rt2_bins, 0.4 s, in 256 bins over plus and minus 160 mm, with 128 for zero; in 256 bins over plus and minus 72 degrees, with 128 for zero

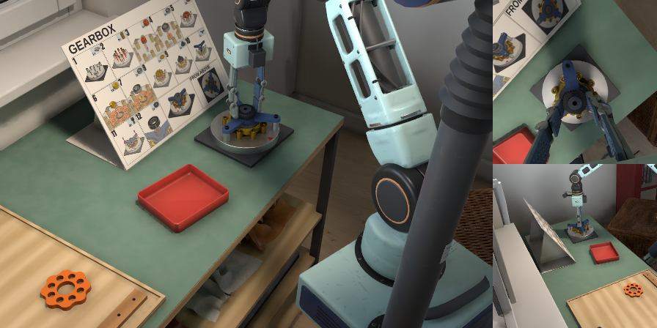R 582 -111 94, 0 1 -100, -19 -98 -1, 47. Base. Camera -346 660 903, 59 -50 -63, -62 -78 4

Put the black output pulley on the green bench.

0 128 128 130 128 128 128 187 128 128 128
